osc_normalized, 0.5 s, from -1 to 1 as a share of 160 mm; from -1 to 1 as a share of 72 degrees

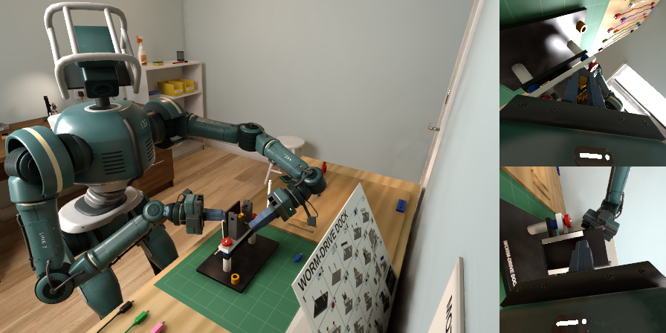R 426 73 134, 85 52 -1, 1 1 100, 0. L 516 75 132, -51 -67 -55, 2 -64 76, 17. Base. Camera 859 -525 637, -47 77 -42, 85 53 3

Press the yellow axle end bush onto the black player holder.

[0.044, -0.005, 0.000, 0.000, 0.000, 0.000, 1.00, -0.056, -0.007, 0.002, -0.004, -0.006, 0.000, 1.00, 0.000, 0.000, 0.000]
